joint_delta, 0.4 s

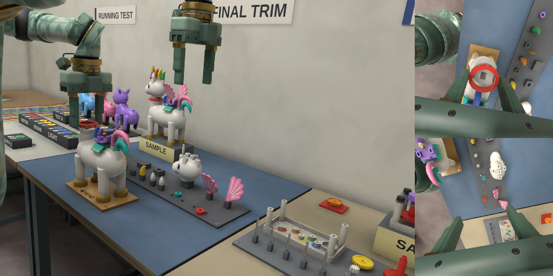R joints 122 40 -107 100 -104 104 -62, 481 -193 302, 0 0 -100, 100 -7 0, 76. L joints 93 24 -93 117 118 -106 33, 374 53 172, 0 1 -100, 100 -6 0, 50. Torso joints 339. Base. Camera -50 -652 355, 77 59 -25, 62 -78 8

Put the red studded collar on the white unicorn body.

L495500499500493503498490 B500500500
